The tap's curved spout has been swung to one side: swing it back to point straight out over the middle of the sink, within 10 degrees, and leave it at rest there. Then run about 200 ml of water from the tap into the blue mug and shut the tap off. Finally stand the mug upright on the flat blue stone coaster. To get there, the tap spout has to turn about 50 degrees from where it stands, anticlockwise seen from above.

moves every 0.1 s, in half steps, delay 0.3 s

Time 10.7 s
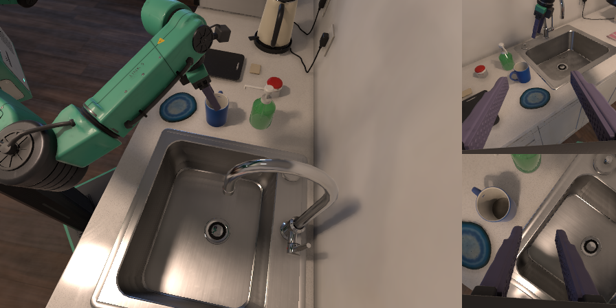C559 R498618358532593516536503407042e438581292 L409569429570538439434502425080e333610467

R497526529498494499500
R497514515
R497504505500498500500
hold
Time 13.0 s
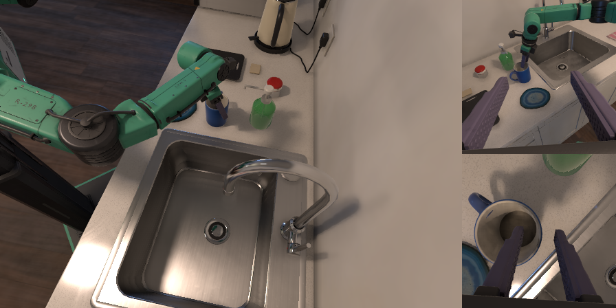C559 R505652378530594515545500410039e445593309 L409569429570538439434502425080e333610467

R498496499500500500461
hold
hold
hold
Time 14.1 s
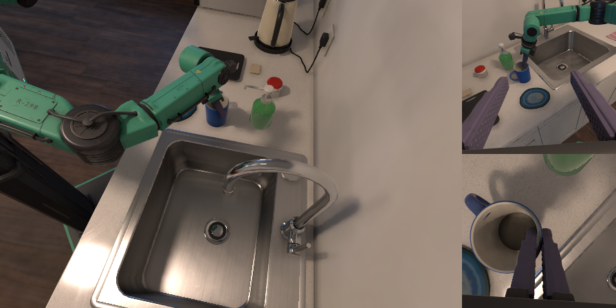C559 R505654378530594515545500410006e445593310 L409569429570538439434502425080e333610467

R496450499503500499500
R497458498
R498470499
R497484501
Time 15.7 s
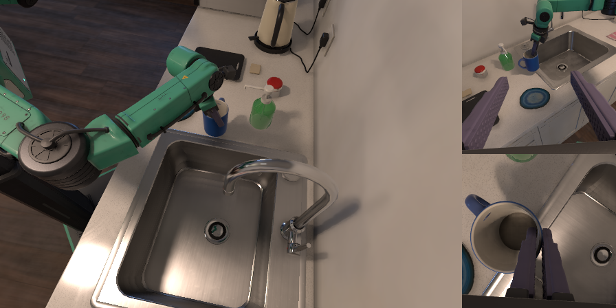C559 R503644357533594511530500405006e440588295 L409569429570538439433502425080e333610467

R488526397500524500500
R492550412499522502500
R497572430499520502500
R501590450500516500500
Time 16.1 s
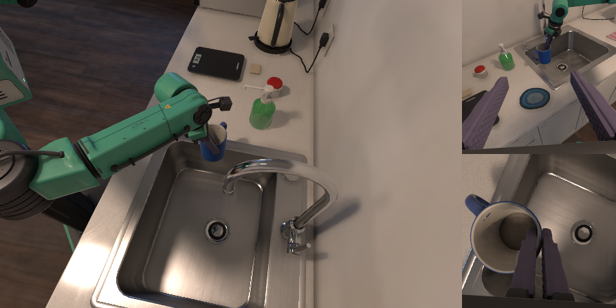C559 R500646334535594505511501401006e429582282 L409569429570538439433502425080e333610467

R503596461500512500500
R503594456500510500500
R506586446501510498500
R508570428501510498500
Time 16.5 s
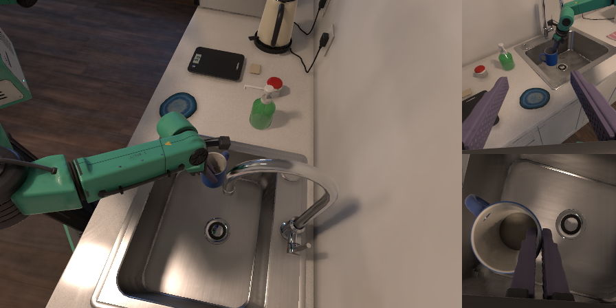C559 R500663320534594499498500400006e425581279 L409569429570538439434502425080e333610467

R510554415500508500500
R511540406500506500500
R510532407501504498500
R510530425
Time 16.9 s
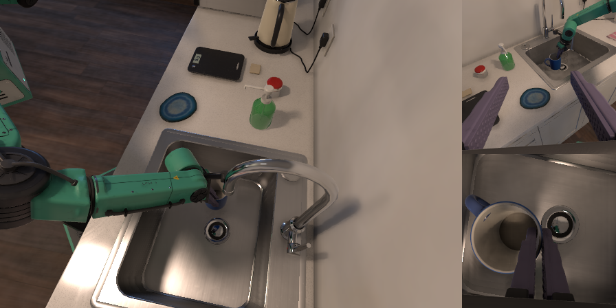C559 R502680307534594497490500400006e427585281 L409569429570538439434502425080e333610467

R510534446498502499500
R506534473498502499500
R503532492
R502526501
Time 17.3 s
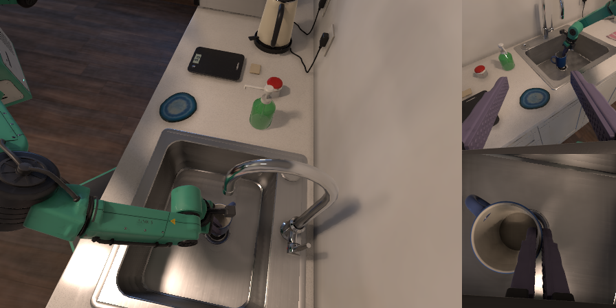C559 R505689289533594497488501401006e428588281 L409569429570538439434502425080e333610467

R501520503
R499510502
hold
hold
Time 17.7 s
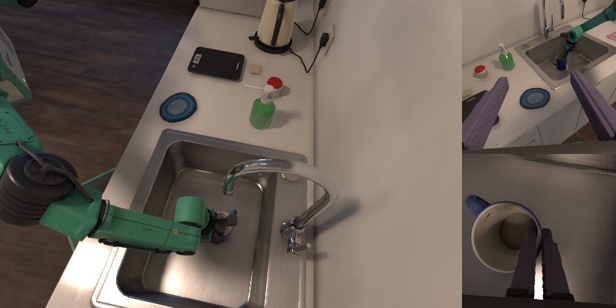C559 R506696287533594496487500401006e430594285 L409569429570538439434502425080e333610467

hold
R497504501498500499532
hold
hold
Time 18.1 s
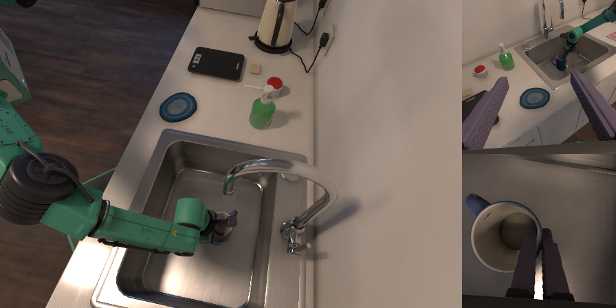C559 R506696287534594496487501401006e430595285 L409569429570538439434502425080e333610467

hold
R497494501
R492480502
R484464502
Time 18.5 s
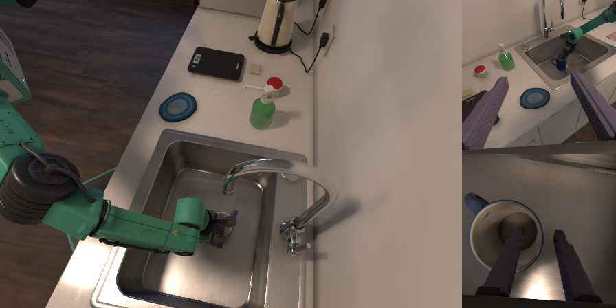C559 R506697287534594496487500401038e430595285 L409569429570538439434502425080e333610467

R478438500
R478418497499500497500
R503412478500500490500
R532416457498500482500
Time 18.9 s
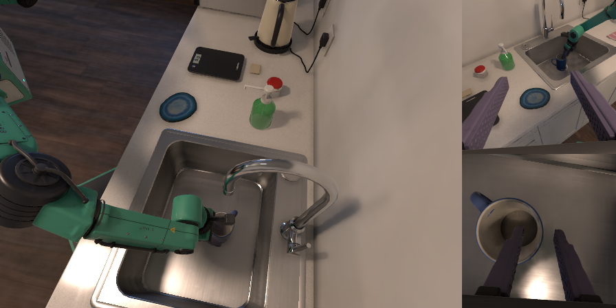C559 R504692287535594496487500401038e429592283 L409569429570538439434502425080e333610467

R556422446498500474500
R569424445500500468500
R572420455501500467500
R570412468499502466500e490498493
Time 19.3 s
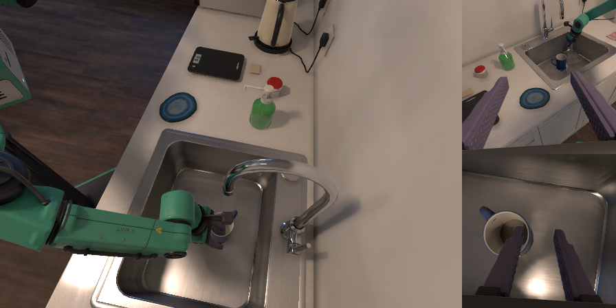C559 R508675281544590494487500401038e423580278 L409569429570538439434502425080e333610467

R567404480499502463500
R564400491499502463497
R564398495499502463500
R564404498498500464496
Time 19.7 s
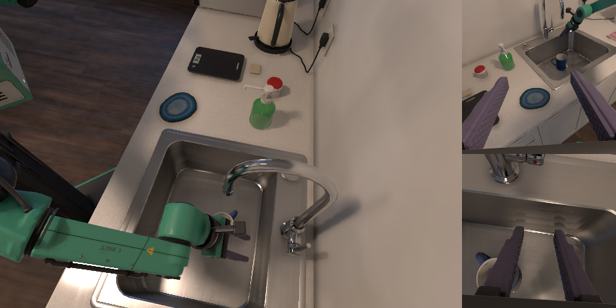C559 R523658272564577494486503401038e421578276 L409569429570538439434502425080e333610467

R569428498499500470500
R572460498500500478500
R567494497500500486500
R557516495e548546543
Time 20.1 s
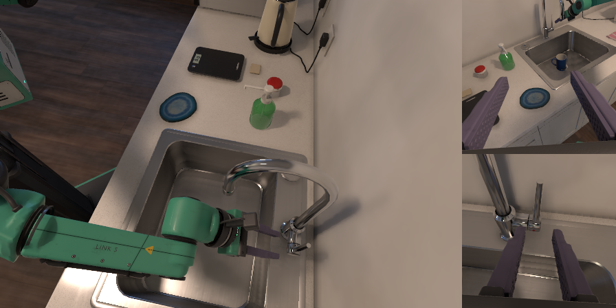C559 R537637271581558493487505401034e420578276 L409569429570538439434502425080e334610467

R539520495499502497497e540536541
R523514499e526524532
R507506500
hold
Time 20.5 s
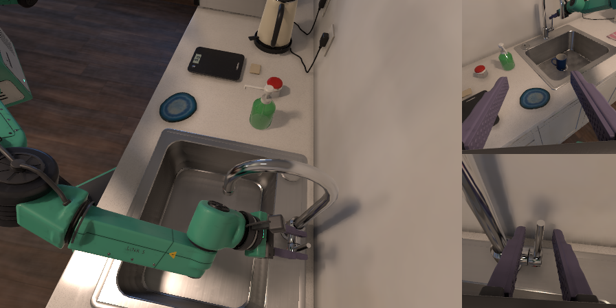C559 R551637270585552493488507401031e429587282 L409569429570538439434502425080e333610467

R496500499
R497500501500500500492
hold
R497498501500500500492
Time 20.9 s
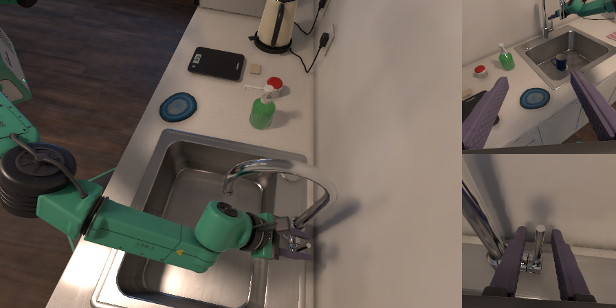C559 R553638270585552492487507401031e432590286 L409569429570538439434502425080e333610467

hold
R497496501498500499493
hold
R497496501500500500495
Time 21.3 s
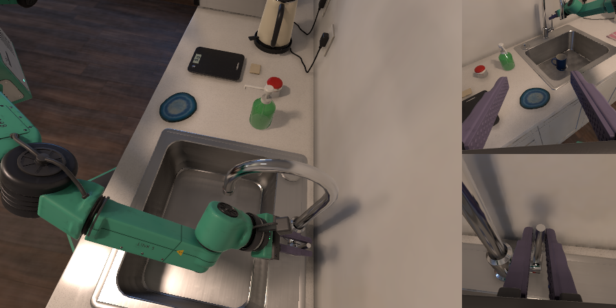C559 R554639270585552492487507401015e432590287 L409569429570538439434502425080e333610467

hold
hold
hold
R483498503
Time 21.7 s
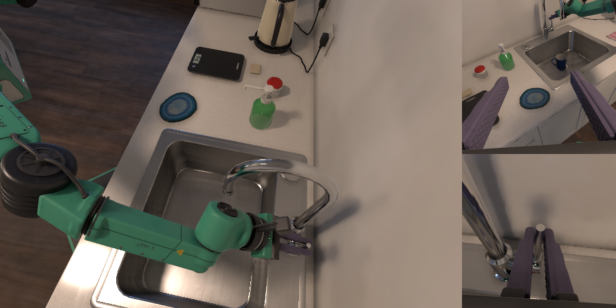C559 R554639270585552492487506401011e433590287 L409569429570538439434502425080e333610467

R471500507498498499500
R456504508497496501500
R446508512
R454508510498496503500
R463510508498498503500
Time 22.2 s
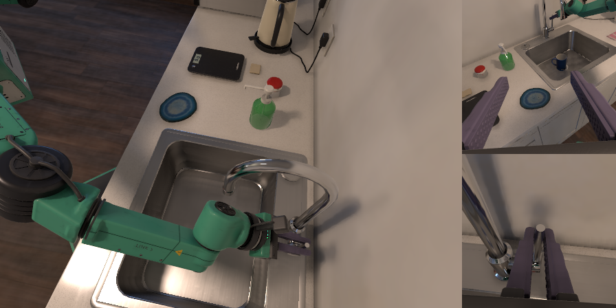C559 R552639270586550491487506401011e430588284 L410569429570538439434502425080e333610467

R474508506
R479506505
R482506505
hold
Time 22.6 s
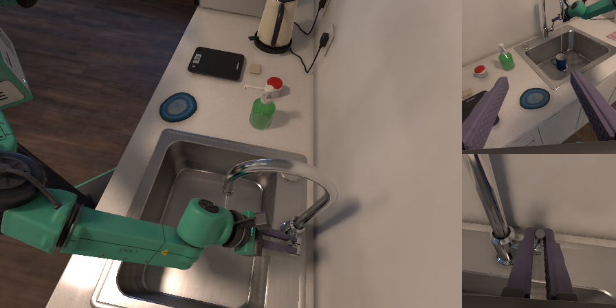C559 R545640272586550491488503401011e425583279 L409569429570538439434502425080e333610467

hold
hold
hold
hold
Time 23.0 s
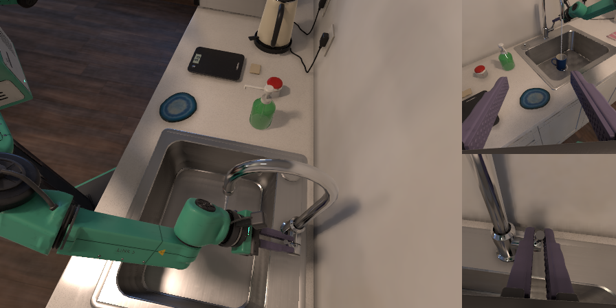C559 R544641272586550491488503401011e424583278 L409569429570538439434502425080e333610467

hold
hold
hold
hold
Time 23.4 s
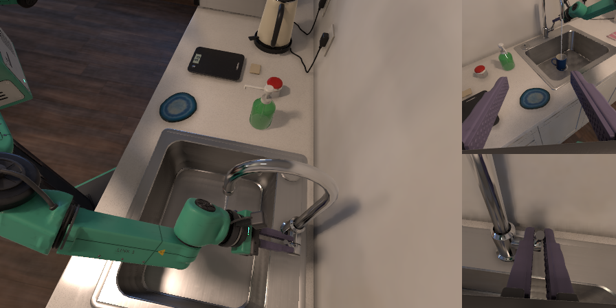C559 R544641272586551491488503401011e424583278 L409569429570538439434502425080e333610467

hold
hold
hold
hold
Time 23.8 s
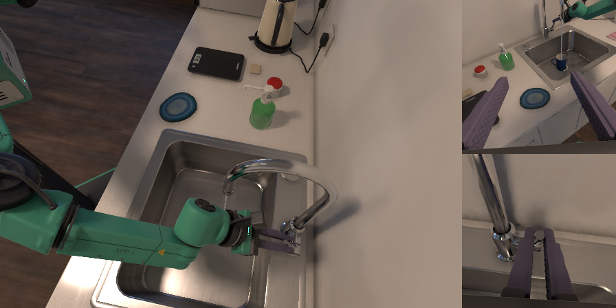C559 R544641272586551491488503401011e424583278 L409569429570538439434502425080e333610467

hold
hold
hold
hold
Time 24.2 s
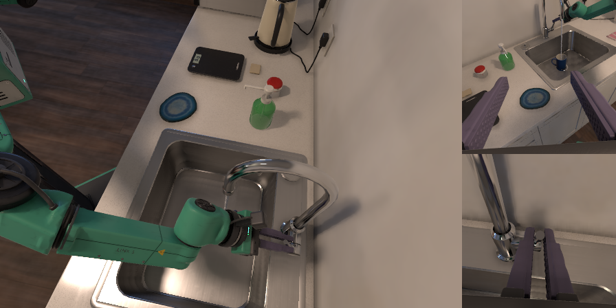C559 R544641272586551491488503401011e424583278 L409569429570538439434502425080e333610467

hold
hold
hold
hold
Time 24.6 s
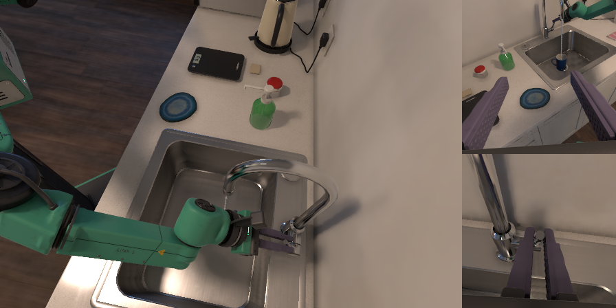C559 R544641272586551491488503401011e424583278 L409569429570538439434502425080e333610467

hold
hold
hold
hold
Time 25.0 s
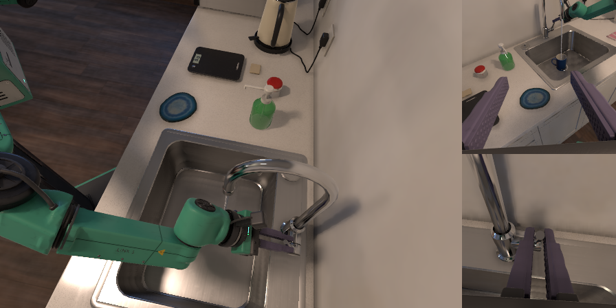C559 R544641272586551491488503401011e424583278 L409569429570538439434502425080e333610467

hold
hold
hold
hold
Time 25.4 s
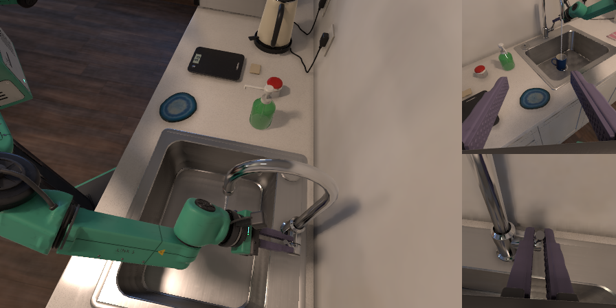C559 R544641272586551491488503401011e424583278 L409569429570538439434502425080e333610467

hold
hold
hold
hold
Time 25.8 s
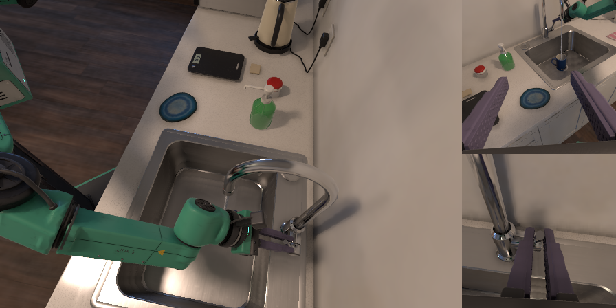C559 R544641272586551491488503401011e424583278 L409569429570538439434502425080e333610467

hold
hold
hold
hold
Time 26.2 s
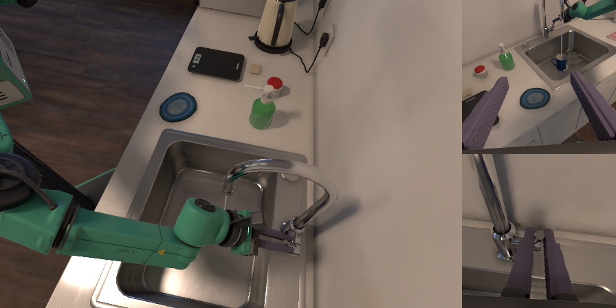C559 R544641272586551491488503401011e424583278 L409569429570538439434502425080e333610467

hold
R491502503501496503500
R502498501
R516494498502498504500
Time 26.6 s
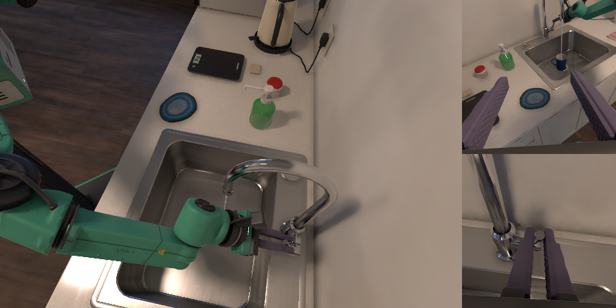C559 R544641272586551491488503401011e424583278 L409569429570538439434502425080e333610467

R532492495505500503500
R546490493506502499500
R548492494e527514528
R539498495505502496500
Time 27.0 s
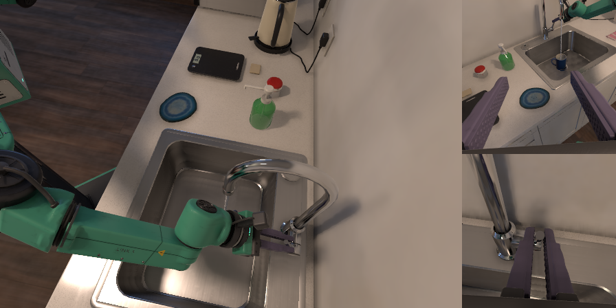C559 R544641272585553493490503401011e426584280 L408569429570537439434502425080e333610467

R526500498
R516502498
hold
hold
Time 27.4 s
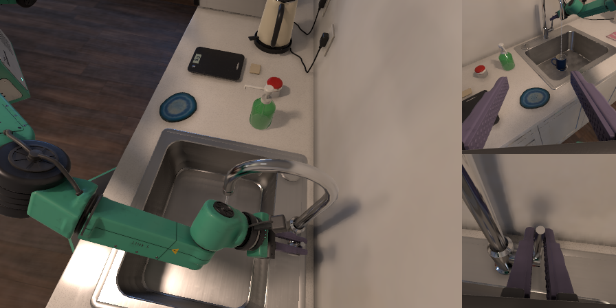C559 R552639270584553493488506401011e432588286 L408569430570538439434502425080e333610467

hold
hold
R506502502
R510502500
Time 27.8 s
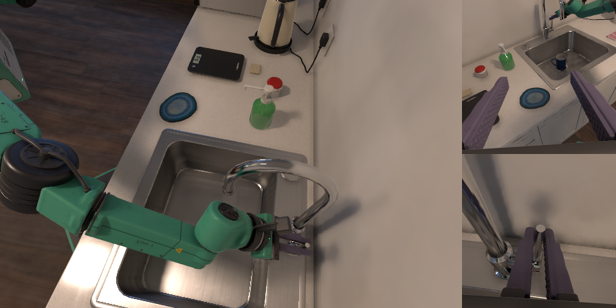C559 R553639270585553493488506401011e434589288 L408569429570538439434502425080e333610467

R513502499
R513502499
R513502499
hold
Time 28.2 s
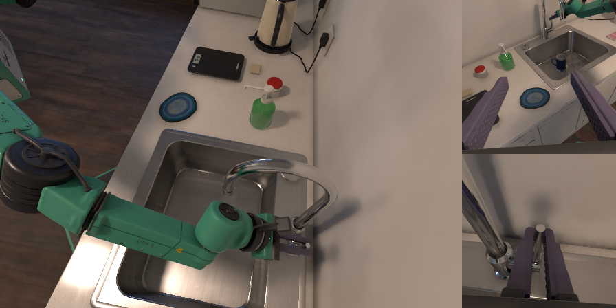C559 R554639270585553493488506401011e434590288 L408569429570538439434502425080e333610467

hold
R513502499501500498523
hold
hold
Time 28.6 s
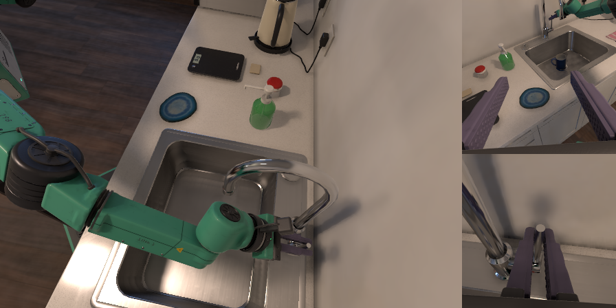C559 R554639270585553493488506401011e435590289 L407569430570537439434502425080e333610467

hold
R496496499
R477482501
R463472501
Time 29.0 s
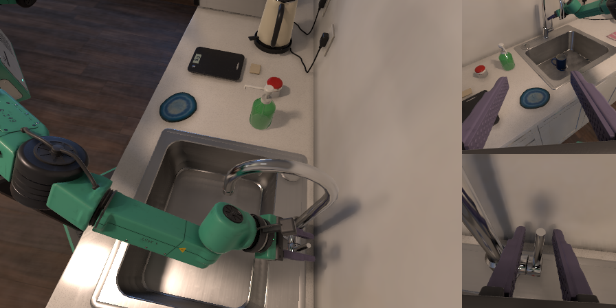C559 R556640270585553494488507401034e436591291 L409569429570538439434502425080e333610467

R452470503
R448476506
R446482504502502501500
R432500504503502507500
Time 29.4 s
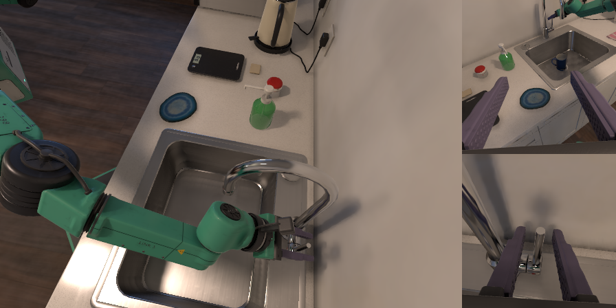C559 R553638270585552493488506401034e432587286 L409569429570538439434502425080e333610467

R411524502503500514500
R399546506501498520500
R398560508500498522500
R402568508501500523500
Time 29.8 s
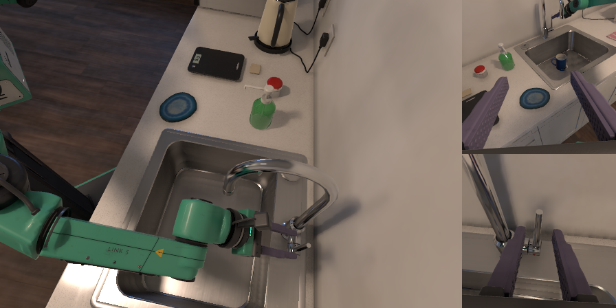C559 R542635271584553492487507401034e421582276 L409569429570538439433502425080e333610467

R404574510502500526503
R411578517501498530500
R419584527502498533500
R436584537501498537500
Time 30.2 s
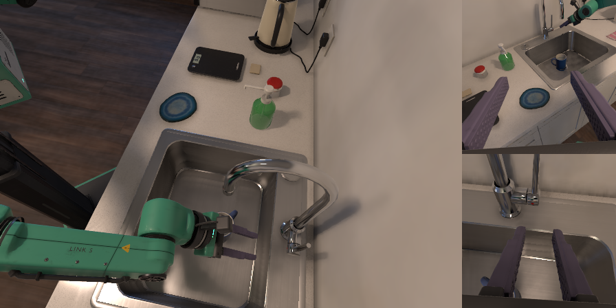C559 R521646272576564493486506401034e410578271 L409569429570538439433502425080e333610467

R458578544500498539500
R476570546501498537500
R487562544501498534500
R491548538500498529500
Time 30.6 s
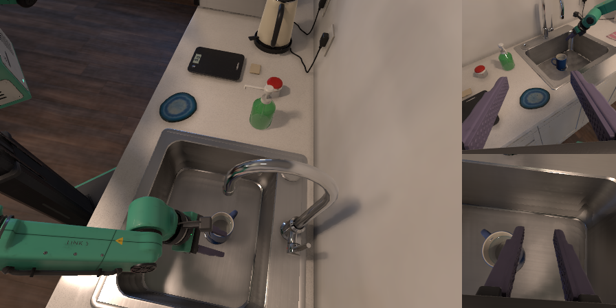C559 R505664277560580495486504401037e410576270 L409569429570538439434502425080e333610467

R494530527501500520500
R495514514500500510500
R495504504
hold
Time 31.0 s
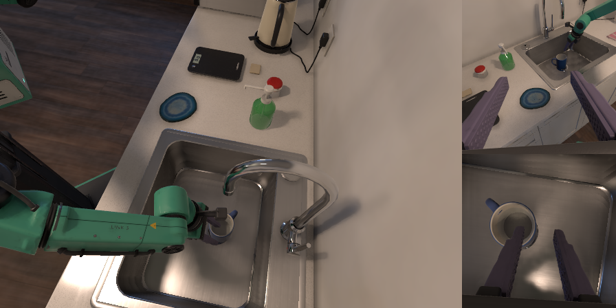C559 R502677286539592496487501401037e421581276 L409569429570538439434502425080e333610467

hold
R498500499
R500512500500502500500
R501524498
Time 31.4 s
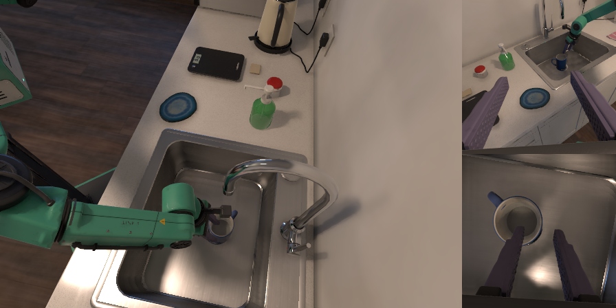C559 R502680288535594496487500401037e423583277 L409569429570538439434502425080e333610467

R505540496
R511552495500500500500
R512554496
R514546497
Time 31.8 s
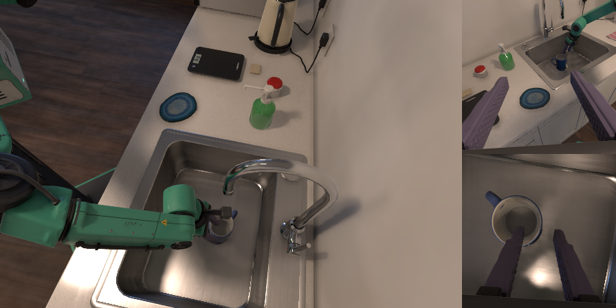C559 R502683288534594496487500401037e424584279 L409569429570538439434502425080e333610467

R511532498
R506520499
hold
hold
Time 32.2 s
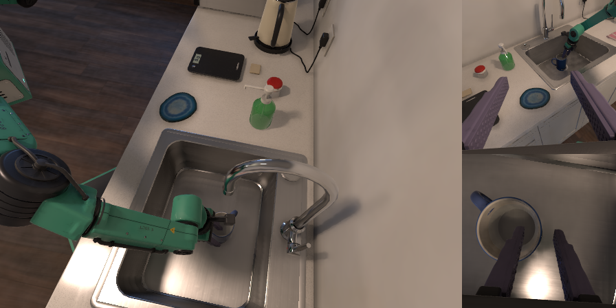C559 R505694287534594496486500401037e430590284 L409569429570538439434502425080e333610467

R498498499
R498498499500502500463
hold
hold
